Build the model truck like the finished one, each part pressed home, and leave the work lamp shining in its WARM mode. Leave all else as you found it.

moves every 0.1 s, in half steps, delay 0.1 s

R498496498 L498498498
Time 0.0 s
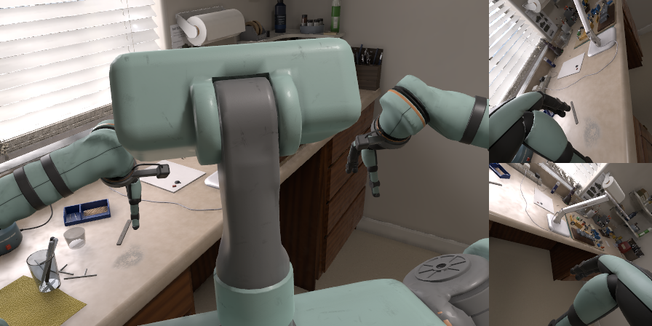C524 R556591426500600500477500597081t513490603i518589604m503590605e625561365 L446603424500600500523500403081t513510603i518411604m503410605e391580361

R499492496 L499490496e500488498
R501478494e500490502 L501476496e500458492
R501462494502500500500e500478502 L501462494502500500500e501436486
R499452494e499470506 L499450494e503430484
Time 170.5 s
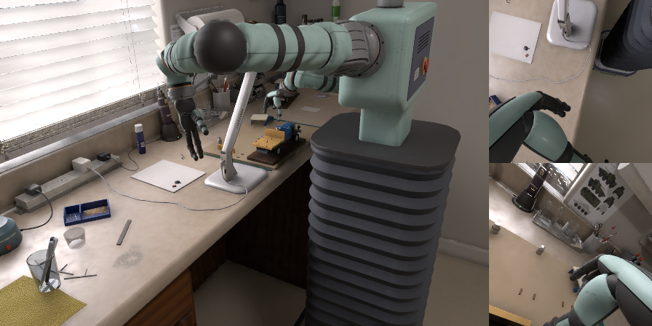C524 R523624621487599506446488583047t513499605i513579606m505536562e611599624 L475591477539557428527418450081t513510603i518411604m503410605e492527432

R479524602501562496500e437502481
R475522601496564493500e420496479
R474518597489562492500e408482483
R473514585484556493500e406468491
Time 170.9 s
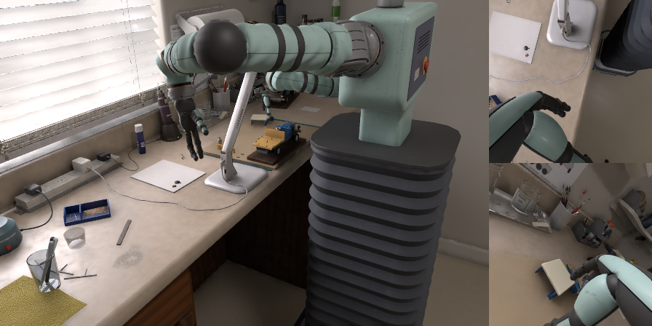C524 R519629645494599510488490599048t513498604i513580605m505536562e598599620 L474591476539557428527418450081t513510603i518411604m503410605e492527432

R480516556486540495500e431468497
R491520527490522499500e460478498
R499512510
hold
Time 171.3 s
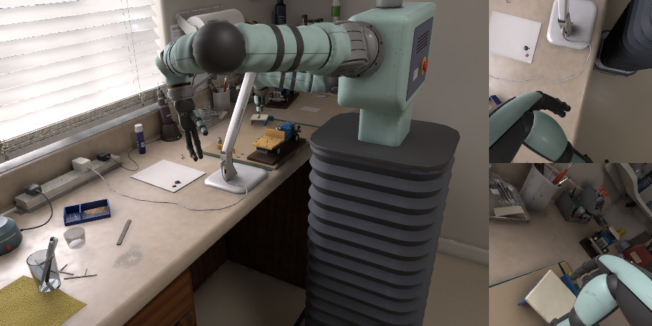C524 R514634658500600499519500598048t513498604i513580605m505536562e583593619 L474591477539557428527418450081t513510603i518411604m503410605e492527432

hold
hold
R500506500
R500514500
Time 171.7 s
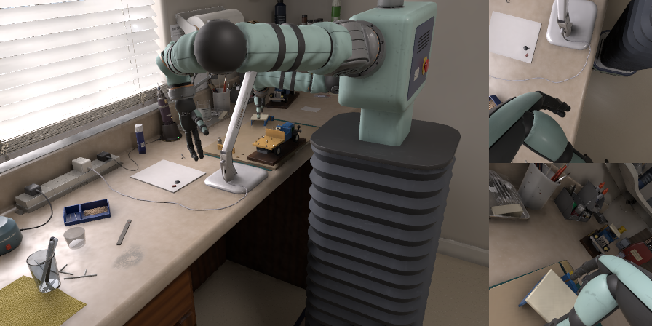C524 R514635658500600500519500598048t513498604i513580605m505536562e583593619 L475591476539557428527418450081t513510603i518411604m503410605e492527432

R501512499
R503506497t500503500i500496500
R504502499t500509500i500494500
Rt500505500i500494500
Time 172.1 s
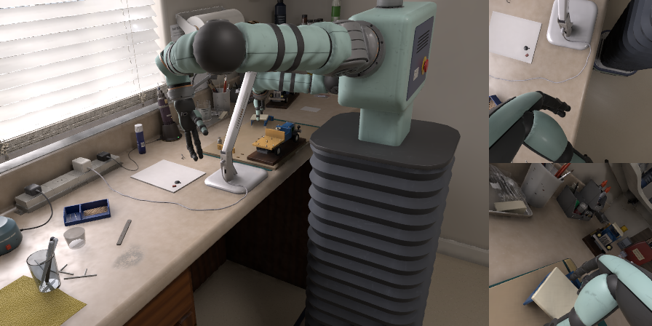C524 R514637657500600500519500598047t513499604i513579605m505536562e583593618 L474591476539557428527418450081t513510603i518411604m503410605e492527432

Rt500504500i500494500
Rt500504500
Rt500501500i500499500
Rt500506500i500493500m500500499
Rt501512500i501486500m500500498
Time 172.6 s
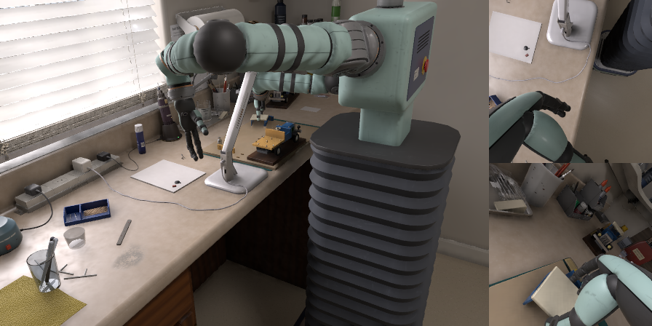C524 R514638657500600500519500598038t513505604i513573605m505536562e583593618 L474591476539557428527418450081t513510603i518411604m503410605e492527432

R503494500t501518499i502480498m500500497
R504484496503496500500i502482498m500500497
R507476484506492500500t501520498i502482498m500500497
R517472456511478500500i501482498m500500497
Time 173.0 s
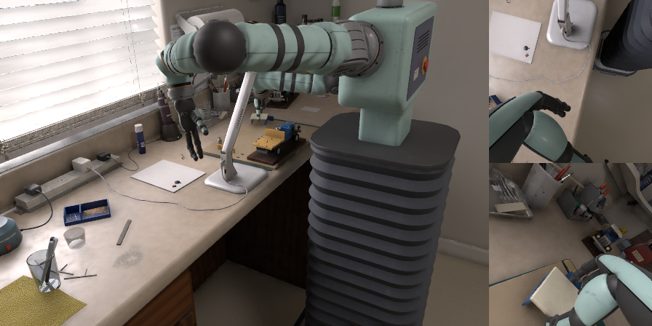C524 R514636657500600501517499599036t513505605i513570605m505536559e584594618 L474591476539557428527418450081t513510603i518411604m503410605e492527432

R525470427518462501500
R529466409521452504500m500500497e574530501
R529462400523444505500e575518514
R528458399517440505500e568506521
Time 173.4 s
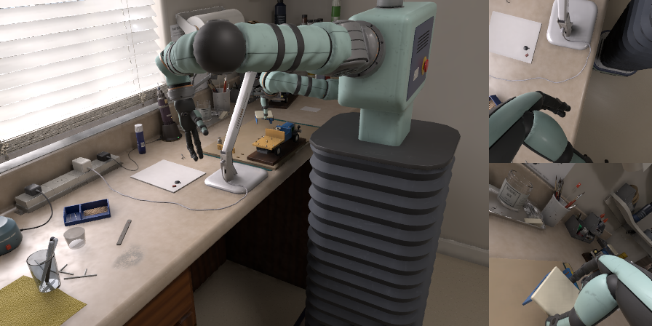C524 R519629641495599515487484598035t513506605i513571605m506536556e596600617 L474591476539557428527418450081t513510603i518411604m503410605e492527432

R528454402510438504500m500501498e556494526
R524454403503440500500e542488526
R522454405496444496500e524486521
R522456402490448490500e504494507
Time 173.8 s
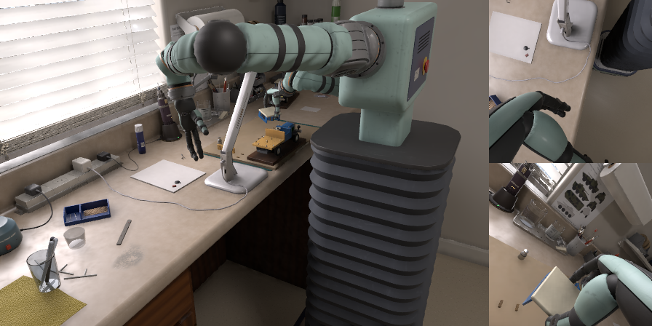C524 R524617616485598516442478578036t513506605i513571605m505537553e610599623 L474591476539557428527418450081t513510603i518411604m503410605e492527432

R522460402487454485500e486506489
R521474406484464479500e471520469
R518488418484472476500
R513508446488484483500
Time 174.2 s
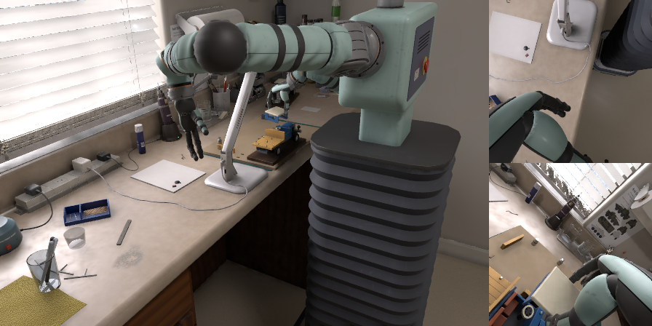C524 R528612598494600504422492562036t513506605i513571605m505537553e607601620 L474591476539557428527418450081t513510603i518411604m503410605e492528432

R507522473493494490500
R505518491
R504506498499498499500
hold
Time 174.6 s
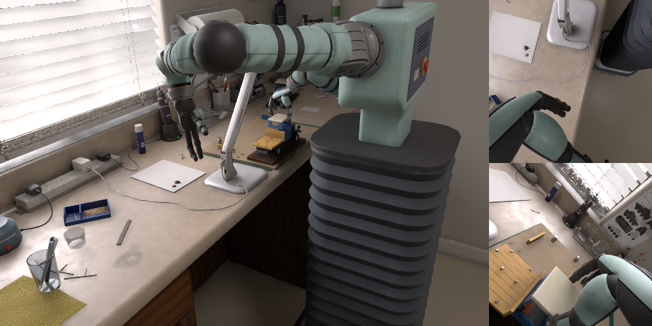C524 R529616592500600500418500558036t513506605i513571605m505537553e605604615 L474591476539557428527418450081t513510603i518411604m503410605e492528432

hold
R503500500
R503504503500498503500
R503506503
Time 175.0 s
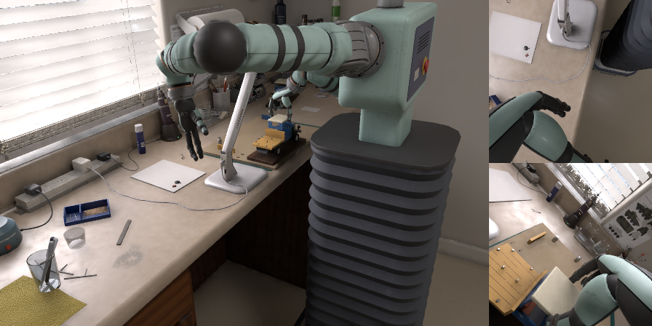C524 R529616592500600500418500557036t513506605i513571605m505537553e605604616 L474591476539557428527418450081t513510603i518411604m503410605e492528432

R504508501
R503508500
R503506500
hold
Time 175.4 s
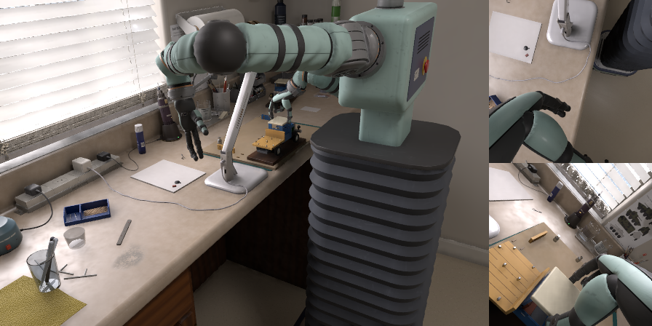C524 R529619592499600500418500557036t513506605i513571605m505537553e607603617 L474591476539557428527418450081t513510603i518411604m503410605e492528432

hold
Rt501514499i501486499
Rt500505500i500495500
Rt500499500i500501500
Rt500499500i500501500
Rt500499500i500502500
Rt500498500i500502500
Rt500497500i500504500
Rt500497500i500503500
Rt500499500m500499504
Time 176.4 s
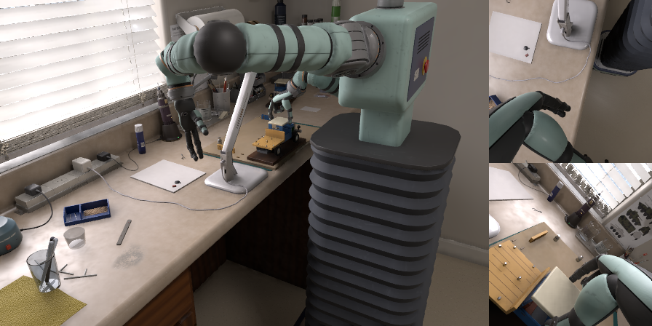C524 R529619592499600500418500557042t513502604i512576605m505537553e607603617 L474591476539557428527418450081t513510603i518411604m503410605e492528432

R503498500i500501500m500500505
R503496500m500500505
R501484499m500500505
R501472499t500503500i500498500m500500505
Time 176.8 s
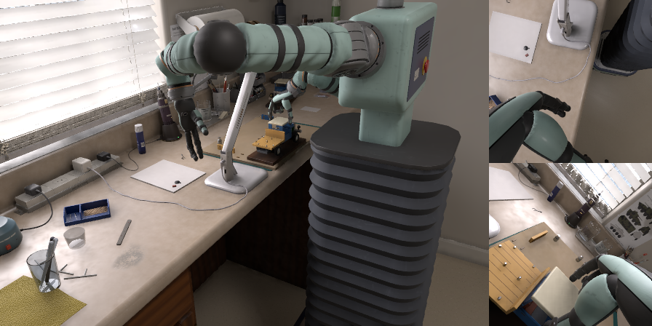C524 R529618592499600500418500557043t513501604i512577605m505537559e607603617 L474591476539557428527418450081t513510603i518411604m503410605e492528432

R509470508t500508500i500492500m500500503
R516478518t500505500i500498500e509492514
R517496519t500512500i501488500m500500499
R516508518501500499500t500501500i500499500m499500500
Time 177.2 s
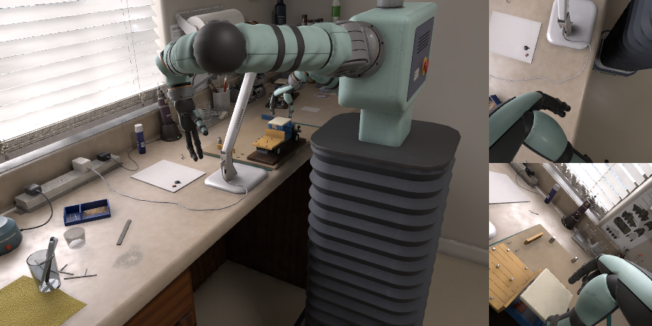C524 R531614595499600500418500557033t513508605i513571606m505537562e608602619 L474591476539557428527418450081t513510603i518411604m503410605e492527432

R512508511t500502500i500496500
Rt500505499i500493499
R501506499t502524495i503474494m500500498
R501510499t500502500i500499500m501500500
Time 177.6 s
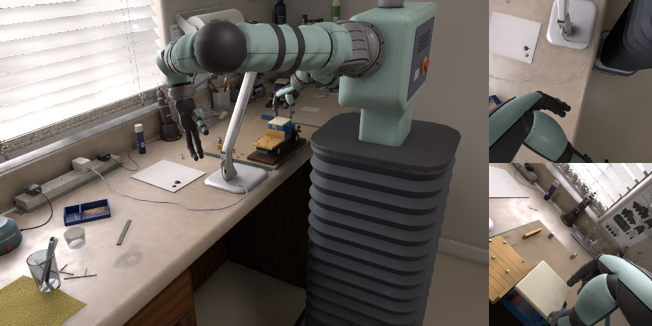C524 R533615596500600500417500556024t513513604i513563605m505537562e610602620 L475591476539557428527418450081t513510603i518411604m503410605e492528432

R501512501i499507501
R503514500t499489502i498513502
R503520500t499489501i498512501m500500501
R503526500499500499500t500488501i499513501
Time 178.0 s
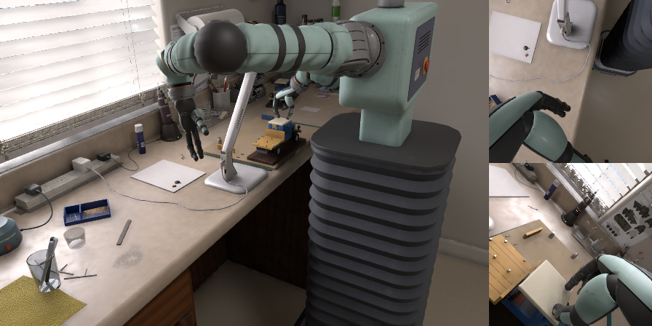C524 R532617596499600500418499557014t513521603i513558604m506537562e610602620 L475591476539557428527418450081t513510603i518411604m503410605e492527432

Rt500486502i499514502
Rt500484502i499515502
Rt500482503i499516502
Rt500481502i499518501
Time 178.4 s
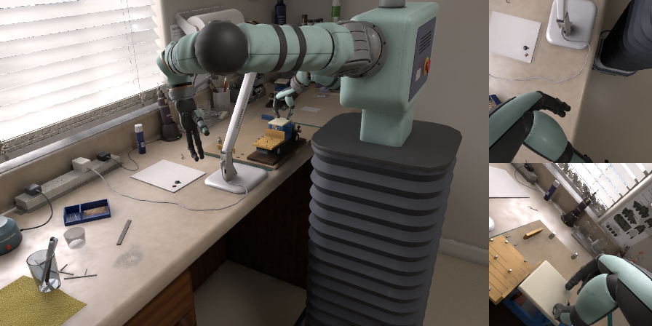C524 R533617596499600500418499557014t513521603i513559604m505537562e611602620 L475591476539557428527418450081t513510603i518411604m503410605e492528432

Rt499479502i498520501
R503526503t499477501i498520501
Rt499475501i498521501
Rt499474500i498521500
Rt500476499i499520499
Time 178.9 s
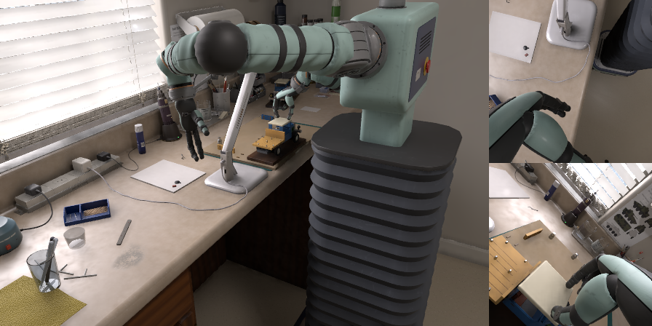C524 R533617596499600500418499557021t513517604i513563606m505537562e611602620 L475591476539557428527418450081t513510603i518411604m503410605e492528432

R501522504t500478499i499519499
R499504507t500506500i499517499
R496486510t500515501i499515499
R495472509500500497500t500516501i500499500
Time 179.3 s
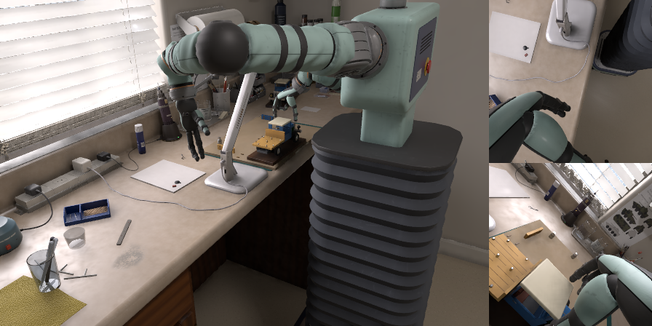C524 R533616596499600500418500557043t513504605i512581605m505537562e610602620 L475591476539557428527418450081t513510603i518411604m503410605e492528432

R500470514501498501500t500496500i501501500
R506484534506494506500i501499500
R511502558509490508500i501500500
R509518580509486511500e569440566
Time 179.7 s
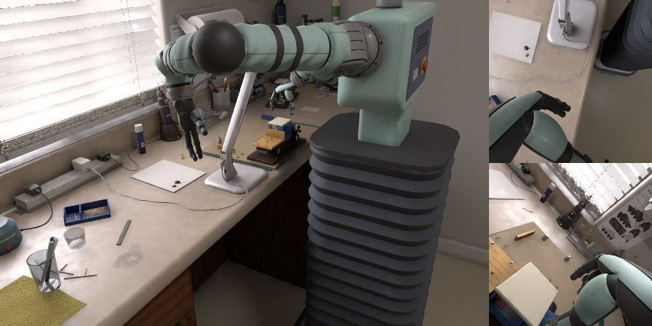C524 R532613602497600503416496554044t513502605i513580605m505537562e611600622 L474591476539557428527418450081t513510603i518411604m503410605e492527432

R502526596510486513500e573434562
R496530599507486513500
R492532598504490510500
R491532596503494506500
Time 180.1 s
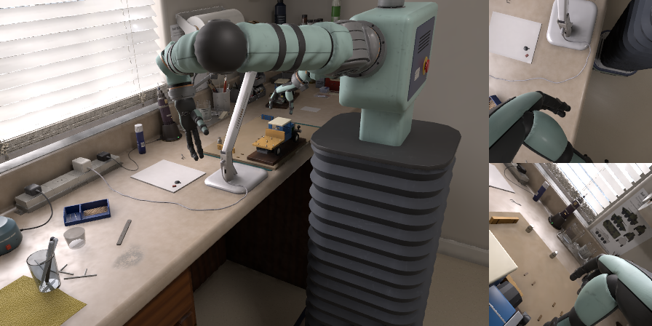C524 R532619623488599508411486544046t513500605i513579605m505537562e626587635 L475591477539557428527418450081t513510603i518411604m503410605e492527432

R488532594
R485530594499500501500
R482530594496504496500
R478530595494510492500
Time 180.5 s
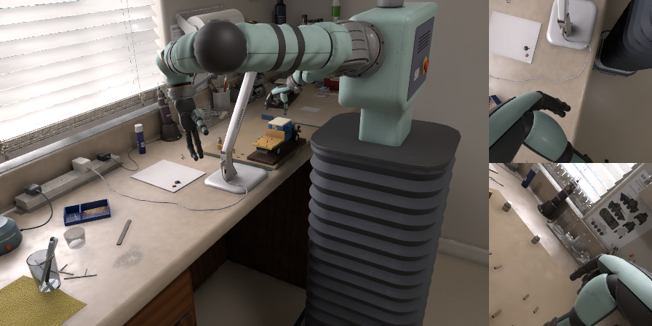C524 R528628646489599507411487544046t513500605i513579605m505537562e627579640 L475591476539557428527418450081t513510603i518411604m503410605e492527432

R476530594493512490500
R478526587491514489500
R480522575491516489500
R487522548494512492500
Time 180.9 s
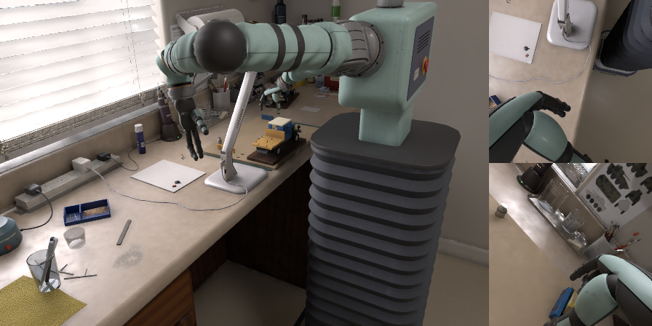C524 R523633664496600502415496552046t513500605i513579605m505537562e619577642 L474591477539557428527418450081t513510603i518411604m503410605e492527432

R493518521497506494500
R499508507
hold
hold
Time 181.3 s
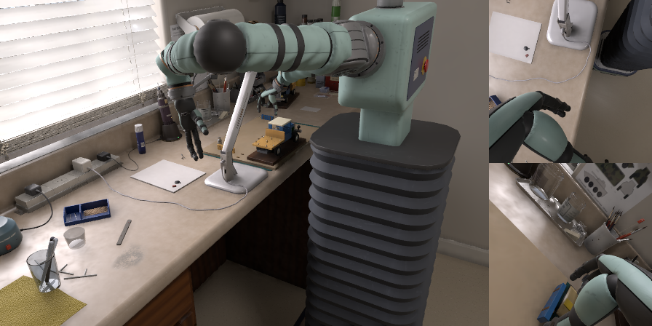C524 R522637669500600500417500555046t513500605i513579605m505537562e613578642 L474591477539557428527418450081t513510603i518411604m503410605e492527432

hold
R501512496
R500522494501500499500
R501518496
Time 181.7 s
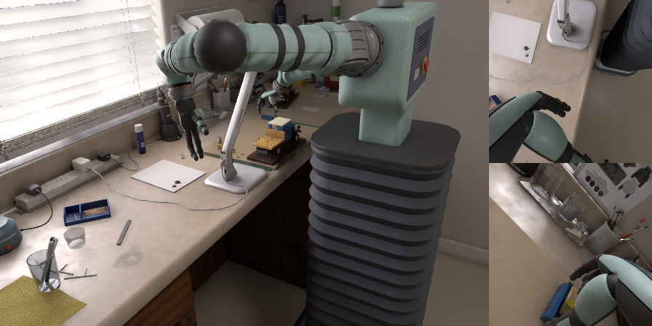C524 R522639669500600500417500555046t513500605i513579605m505537562e613578641 L475591477539557428527418450081t513510603i518411604m503410605e492527432

R503510497
hold
hold
Rt500501500i500496500
Rt500507500i500494500
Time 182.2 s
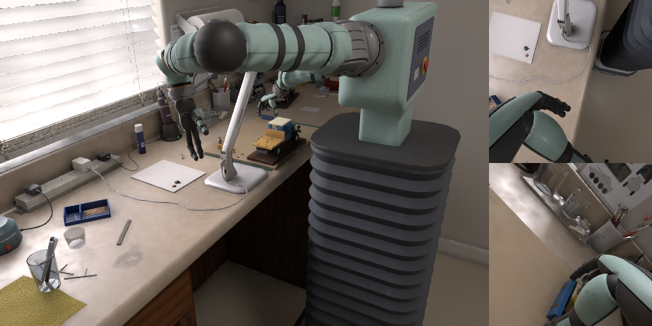C524 R522641669500600501417500555046t513500605i513579605m505537562e612580641 L475591477539557428527418450081t513510603i518411604m503410605e492527432

Rt500510500i500494500
Ri500494500
R501498499t500502499i500495500
Rt500499500
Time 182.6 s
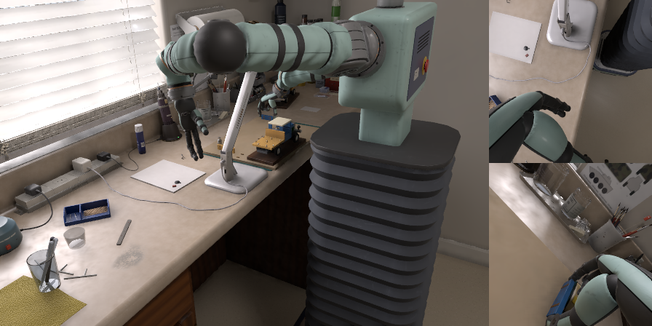C524 R522641669500600501417500555035t513507605i513573605m505537562e612580641 L474591477539557428527418450081t513510603i518411604m503410605e492527432

Rt500505500i500491500m500500498
Rt501512500i501487500m500500497
R501496499t501514499
R501486496501500501500t501516499i501487499m500500497
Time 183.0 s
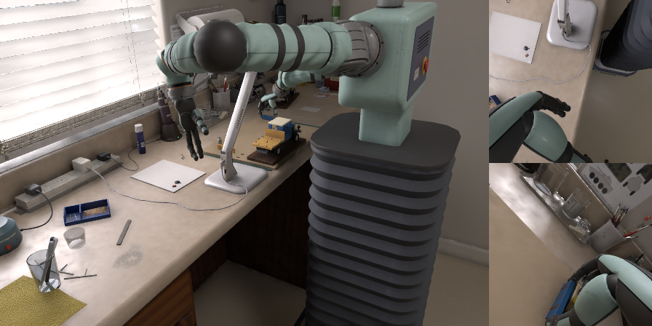C524 R522641668500600501417500555035t513506605i513570606m505537560e612580640 L475591477539557428527418450081t513510603i518411604m503410605e492527432

R500474486503500506500m500500497
R496472460507500513500i501486498
R492472434510500518500m500500497
R487466415513500521500
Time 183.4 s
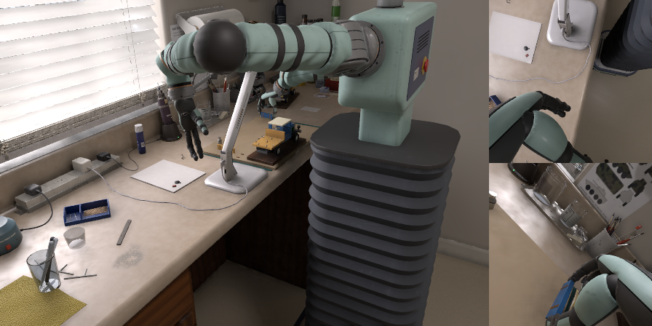C524 R521637663494600505417492555034t512507605i513570605m505537557e615581640 L474591477539557428527418450081t513510603i518411604m503410605e492527432

R484460407515502520500
R481456407515506520500m500500498e502544466
R481454407513508518500
R481456407510508513500
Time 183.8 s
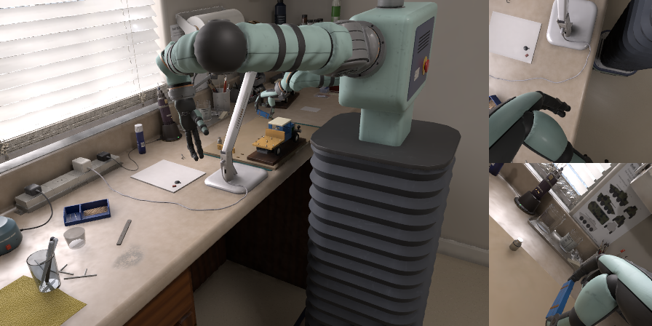C524 R516627640478596517422472556035t512507605i513570605m505537554e618592631 L475591476539557428527418450081t513510603i518411604m503410605e492527432

R483456408509508508500m500501499
R484456407507508507500
R485458406506508503500e452542440
R487462404503506500500e444536435
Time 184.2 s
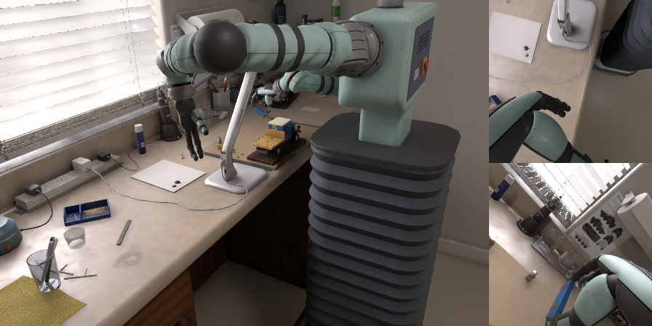C524 R512619623475594523427466559035t512507605i513570605m505538553e612600622 L474591476539557428527418450081t513510603i518411604m503410605e492527432

R490466404498506496500e442534425
R492470404494504492500e442530416
R495476401493502490500e446524409
R499486400490500487500e454518406
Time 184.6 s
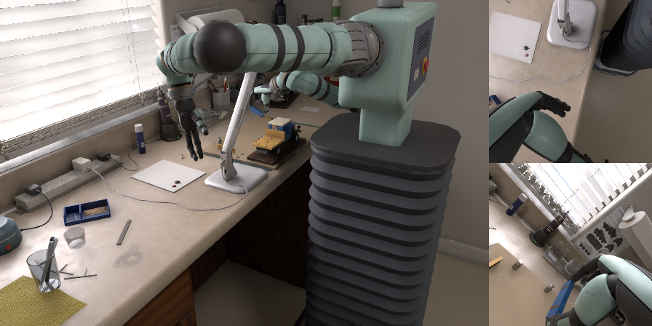C524 R510611598480596521428471563035t512507605i513570605m505538553e597609601 L474591476539557428527418450081t513510603i518411604m503410605e492527432

R504494401486496483500e463512406
R508506402481492482500e474508414
R511520408480490481500e482502444
R513538423481490482500e491500483
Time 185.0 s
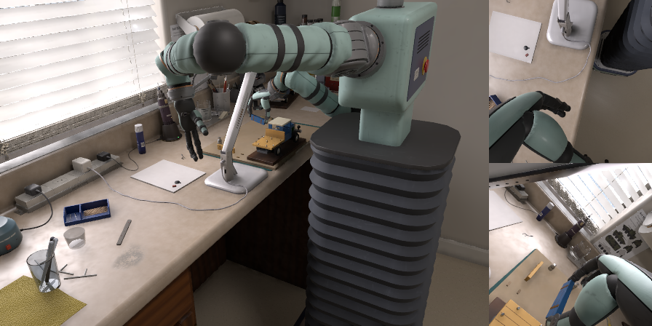C524 R511613576493599508422489561035t512507605i513570605m505538553e591611583 L474591476539557428527418450081t513510603i518411604m503410605e492527432

R513548443483490486500e500500503
R509546470489492492500
R505538491
R504520501
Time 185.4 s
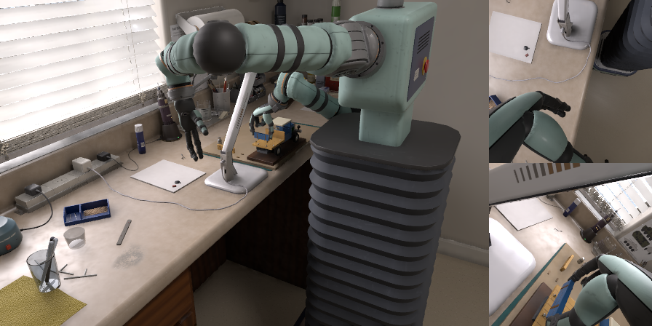C524 R512623567500600500418499557035t512507605i513570605m505538553e592611584 L474591476539557428527418450081t513510603i518411604m503410605e492527432

R504504501
hold
hold
hold
